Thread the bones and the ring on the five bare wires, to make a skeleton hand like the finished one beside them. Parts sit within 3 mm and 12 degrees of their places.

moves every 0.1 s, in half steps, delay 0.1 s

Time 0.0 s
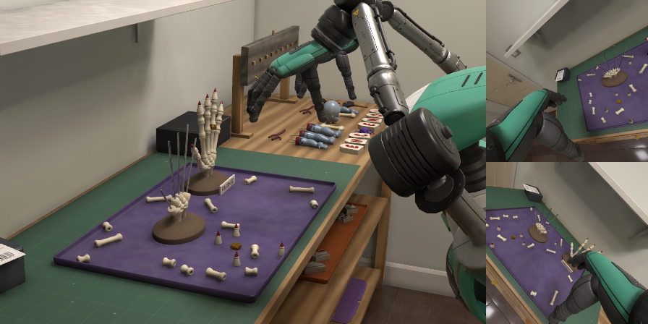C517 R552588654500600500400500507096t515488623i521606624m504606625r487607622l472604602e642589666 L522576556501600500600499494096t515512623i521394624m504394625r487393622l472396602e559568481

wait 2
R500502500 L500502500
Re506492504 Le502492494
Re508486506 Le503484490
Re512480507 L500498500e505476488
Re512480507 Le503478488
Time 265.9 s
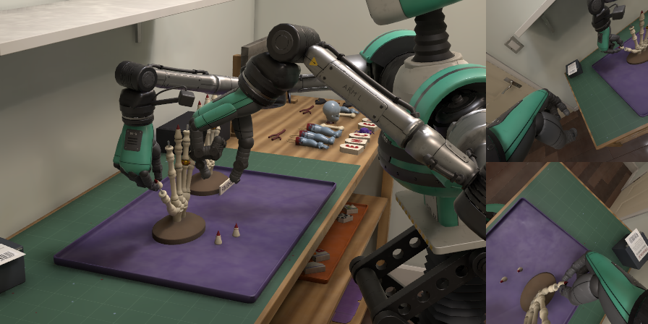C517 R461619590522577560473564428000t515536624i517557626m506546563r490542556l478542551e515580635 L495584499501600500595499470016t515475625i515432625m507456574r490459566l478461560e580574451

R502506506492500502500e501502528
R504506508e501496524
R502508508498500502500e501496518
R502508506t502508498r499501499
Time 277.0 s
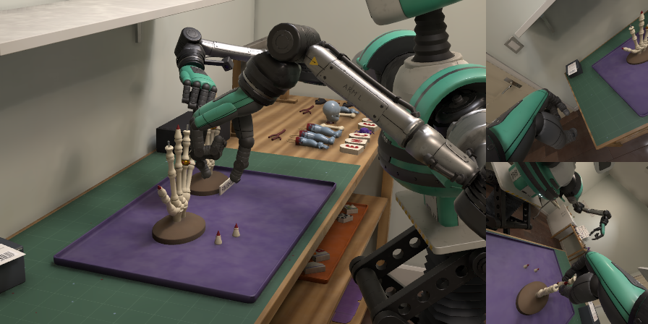C517 R480603640487591461544470415000t515536625i516557626m507545563r490542556l478542551e551580697 L495584499501600500595499470016t515475625i515432625m507456574r490459566l478461560e581574451

R498510494
R500510496
R500510496
R500510496
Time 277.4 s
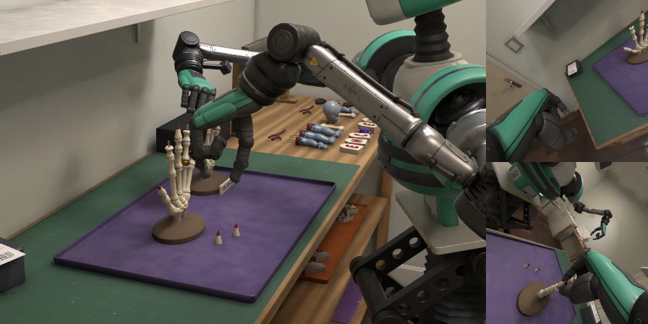C517 R480605639488591461545470416000t515536625i516557626m507545563r490542556l478542551e550581696 L495584499501600500595499470016t515475625i515432625m507456574r490459566l478461560e581574451

R498508496
R498508496
R500508496
hold
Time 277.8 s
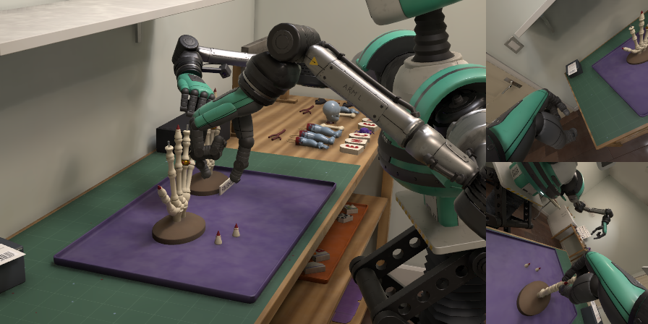C517 R479607638488591461545470416000t515535625i516556626m507545563r490542556l478542551e549581696 L495584499501600500595499470016t515475625i515432625m507456574r490459566l478461560e581574451

R500502498
R500500500
hold
Rt502508498i501493498
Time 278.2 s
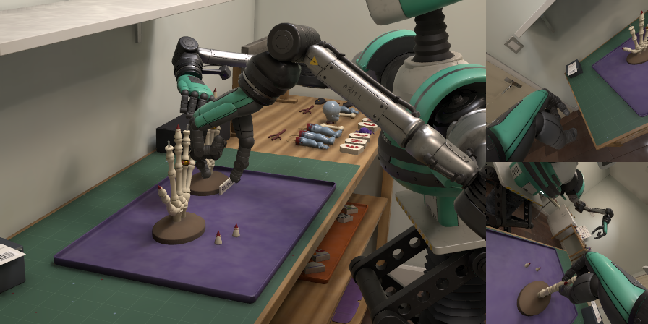C517 R479608638488591461545470416000t515535625i516556626m507545563r490542556l478542551e549581696 L495584499501600500595499470016t515475625i515432625m507456574r490459566l478461560e581574451

Rt501503499i501497499
Rt500499500i500501500
Rt500499500i500501500
Rt500498500i500502500
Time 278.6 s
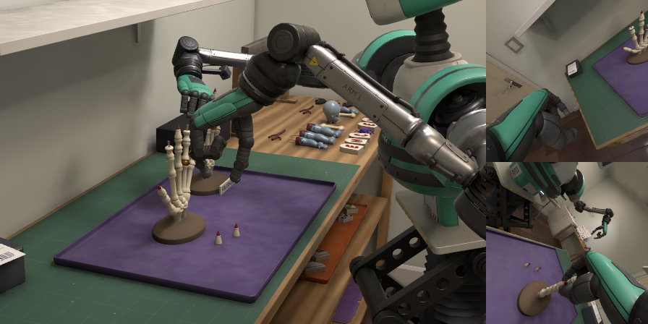C517 R479608638488591461545470416003t515534625i516558626m507545563r490542556l478542551e549581696 L495584499501600500595499470016t515475625i515432625m507456574r490459566l478461560e581574451

Rt500498500i500502500
Rt500495499i499506499m500500502r500499502l500499501
Rt500491499i499510499r500497503
Rt500493499m500499507r500499506l501498505
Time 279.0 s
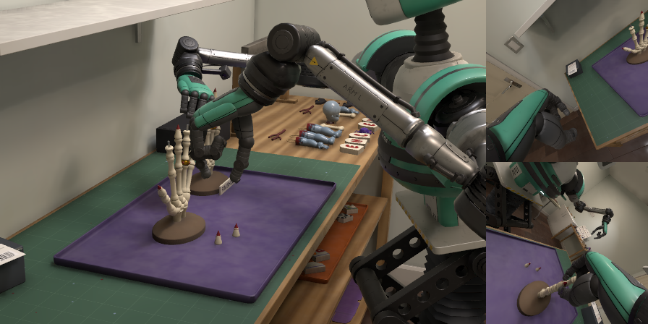C517 R479608638488591461545470416010t515529624i516564626m507545564r490541558l478541552e549581696 L495584499501600500595499470016t515475625i515432625m507456574r490459566l478461560e581574451

Rt500496500i499505500m500499504r500499504l501499504
Rm500498505r500500503l501498504
Rm500499504r500500502l500500504
R500498500r500500502l500500504
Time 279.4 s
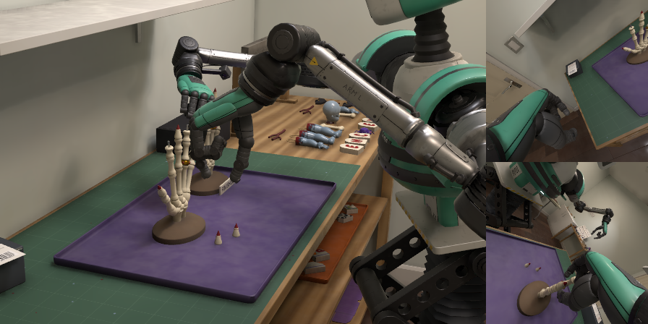C517 R479608638488591461545470416016t515525624i515569626m507543570r490540562l479539556e549581696 L495584499501600500595499470016t515475625i515432625m507456574r490459566l478461560e581574451

R502488504r500500502
R508478506m499501502r500500502
R532484494502504498500r500500502
R555502473506506498500
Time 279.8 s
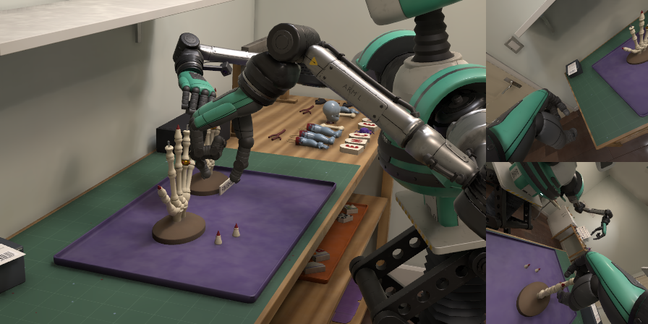C517 R480605638488591461544470416016t515525624i515569626m506543573r490540565l478539560e550581696 L495584499501600500595499470016t515475625i515432625m507456574r490459566l478461560e581574451

R572528452514514493500m500501501
R575550438519522489500
R568566430523526487500m500500501e537488516
R558574429525526487500
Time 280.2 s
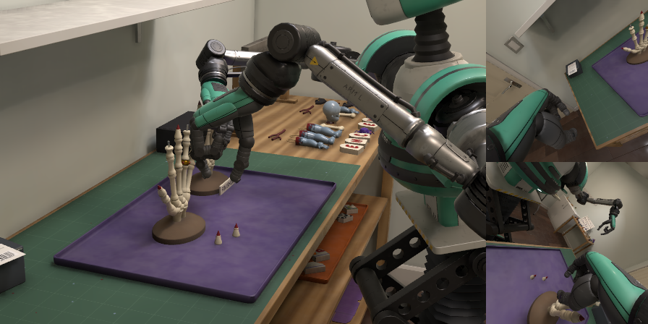C517 R496614627490596475530479407016t515525624i515569626m506544574r490540566l478539560e561579702 L495584499501600500595499470016t515475625i515432625m507456574r490459566l478461560e581573451

R541584432523526487500
R527592435523526485500
R509592441521524487500
R500586452519522489500
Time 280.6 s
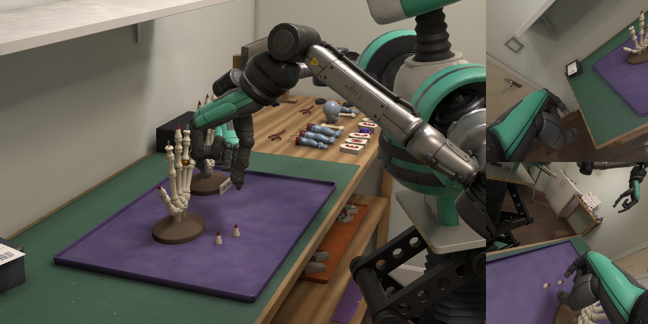C517 R502633614497600494511494401016t515525624i515569626m506543574r490540566l478539560e557583700 L495584499501600500595499470016t515475625i515432625m507456574r490459566l478461560e581573451

R497568472514516493500
R499546488508508498500
R500520498
hold
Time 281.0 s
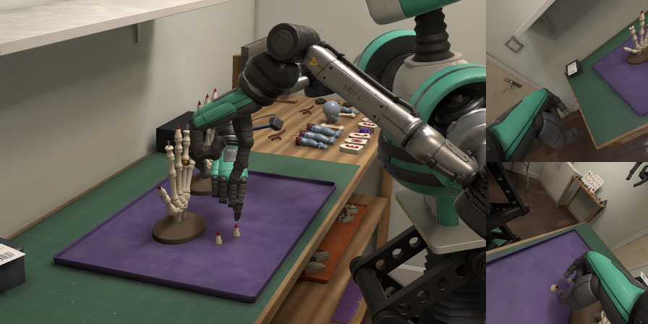C517 R502643611500600501504501400016t515525624i515569626m506543574r490540566l478539560e553586697 L495584499501600500595499470016t515475625i515432625m507456574r490459566l478461560e581573451

hold
hold
R500518500e496500498
R500536500e496502498
R500540500e496508496
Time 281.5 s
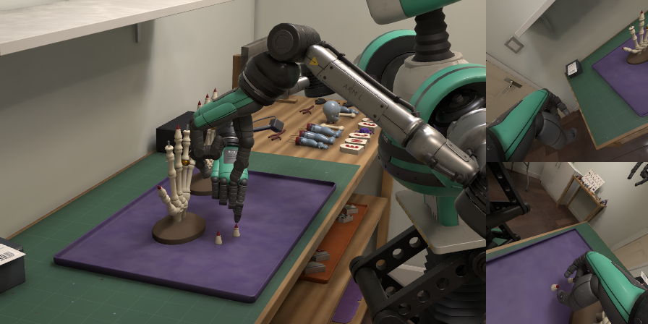C517 R502645611500600501504501400016t515525624i515569626m506543574r490540566l478539560e552587697 L495584499501600500595499470016t515475625i515432625m507456574r490459566l478461560e581574451

R500530500
R500520500500500500500
R500512500
hold
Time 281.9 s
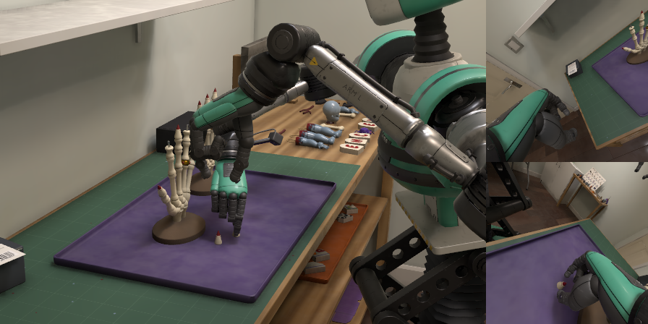C517 R502651611500600500504500400016t515525624i515569626m506543574r490540566l478539560e552588696 L495584499501600500595499470016t515475625i515432625m507456574r490459566l478461560e580574451

hold
hold
Rt500505500i500494500
hold
Rt500505500i500494500
